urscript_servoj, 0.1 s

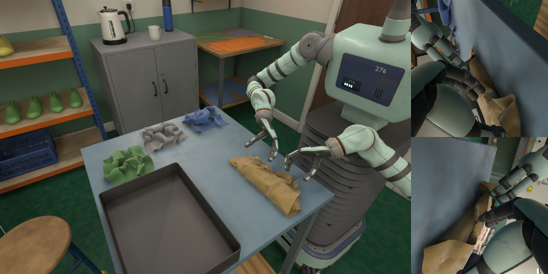R joints 25 45 -31 127 60 -53 -51, 462 -88 49, 79 16 -59, -21 98 0, 81, tips 13 -11 103, 18 88 105, 4 90 105. L joints 28 33 -47 135 24 -82 0, 425 49 45, 75 16 -64, -21 98 0, 48, tips 13 -9 104, 18 -69 106, 4 -70 105. Torso joints 201. Base. Camera 935 335 576, -41 -68 -60, -85 52 -1
servoj([0.4419, 0.7782, -0.5467, 2.2146, 1.0530, -0.9258, -0.8815]) # right
rq_move(0) # right
set_thumb([0.013, -0.011, 0.103]) # right
set_index([0.018, 0.088, 0.105]) # right
set_middle([0.004, 0.090, 0.105]) # right
servoj([0.4921, 0.5678, -0.8286, 2.3564, 0.4209, -1.4226, 0.0011]) # left
rq_move(103) # left
set_thumb([0.013, -0.009, 0.104]) # left
set_index([0.018, -0.069, 0.106]) # left
set_middle([0.004, -0.070, 0.105]) # left
set_torso([0.201])
set_base([0.000, 0.000, 0.0000])

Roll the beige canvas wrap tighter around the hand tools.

servoj([0.4799, 0.8013, -0.5365, 2.2624, 1.1133, -1.0512, -0.7117]) # right
set_index([0.018, 0.090, 0.105]) # right
set_middle([0.004, 0.089, 0.106]) # right
servoj([0.5260, 0.5775, -0.7524, 2.3940, 0.6508, -1.5376, 0.0447]) # left
rq_move(101) # left
set_thumb([0.013, -0.008, 0.104]) # left
set_index([0.018, -0.069, 0.105]) # left
set_middle([0.003, -0.069, 0.105]) # left
